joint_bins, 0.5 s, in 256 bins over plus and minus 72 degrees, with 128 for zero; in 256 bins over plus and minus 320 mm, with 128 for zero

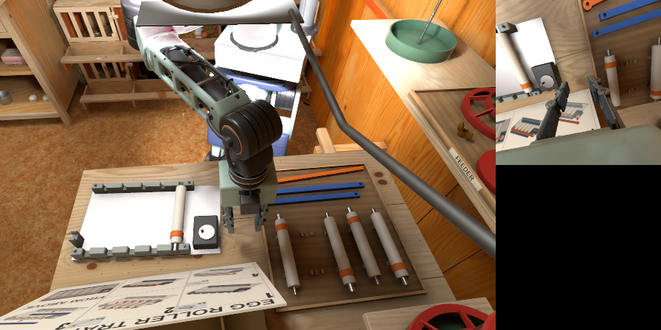R joints 27 85 88 84 -85 89 34, 585 143 93, 0 0 -100, -38 92 0, 46. Torso joints 431. Base. Camera 871 215 662, -60 -15 -78, -29 96 4

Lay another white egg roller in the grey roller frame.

105 129 126 111 127 127 133 84 128 128 128 128
